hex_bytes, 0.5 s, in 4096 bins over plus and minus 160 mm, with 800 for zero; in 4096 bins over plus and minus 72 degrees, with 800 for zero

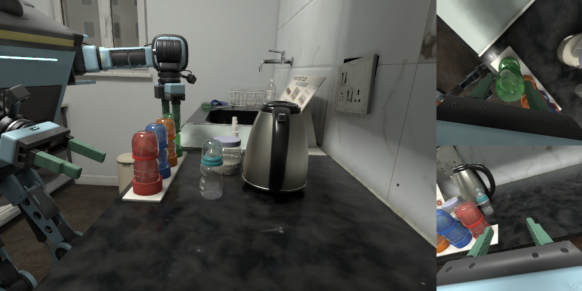R -236 170 457, 93 35 -8, -9 0 -100, 72. L -143 162 810, 1 100 -1, 54 -1 -84, 66. Base. Camera 276, 1 27 96, 100 -3 0

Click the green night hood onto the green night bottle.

8008008008008008005889326F2479800800800675800800800
